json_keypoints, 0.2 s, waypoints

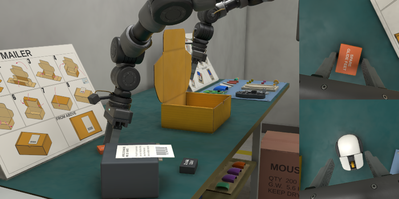R 602 -393 128, 24 8 -97, 33 -94 0, 70. L 623 350 17, 19 17 -97, 67 -74 0, 57. Base. Camera 86 1289 379, 39 -90 -20, -92 -39 -1
{"right": {"points": [572.6, -403.1, 243.6, 587.1, -350.9, 127.5, 616.4, -435.5, 127.6]}, "left": {"points": [600.4, 328.6, 132.9, 648.8, 321.0, 16.8, 596.8, 378.2, 17.1]}, "base": [0.0, 0.0, 0.000]}

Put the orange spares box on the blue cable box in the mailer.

{"right": {"points": [572.5, -402.9, 243.6, 587.1, -350.8, 127.5, 616.3, -435.5, 127.7]}, "left": {"points": [600.2, 328.8, 132.9, 647.8, 322.2, 16.8, 597.9, 377.3, 17.0]}}
